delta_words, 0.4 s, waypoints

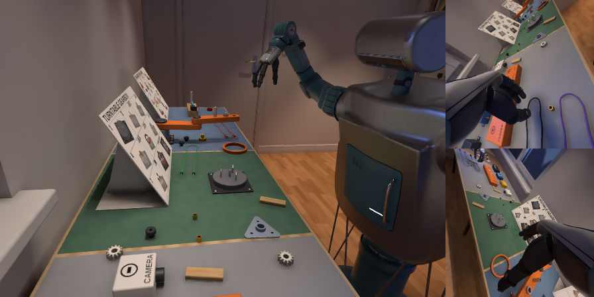R 181 147 1047, 0 100 0, -72 0 -69, 96, tips 15 -12 123, 24 105 124, 6 106 125. L 177 355 129, -1 100 -1, 70 0 -72, 24, tips 15 -28 124, 24 -67 125, 6 -67 125. Base. Camera 440, 2 38 92, 100 -5 0

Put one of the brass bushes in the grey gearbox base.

R right 0t500500500i500500500m499500500 L right 22 up 10 away 11 tipaway 0 open 1t500500500i500500500m500500500 B500500500
